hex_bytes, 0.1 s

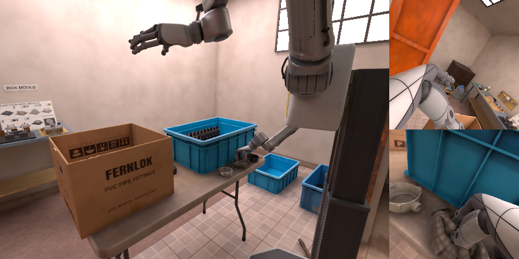R 303 590 1227, -15 97 -20, -80 -1 60, 0, tips 16 38 135, 28 52 135, 6 53 135, -11 47 60. L -148 -95 693, -73 37 58, 65 8 76, 104, tips 9 10 133, 25 -112 135, 7 -113 135, -11 -113 131. Base. Camera 612, 0 26 96, 100 1 0

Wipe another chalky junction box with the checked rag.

8387A4804800800800FFF8008008008008008008008008008008008008048068138008008000008008008008008008008008008008008008007FC7FE7FD
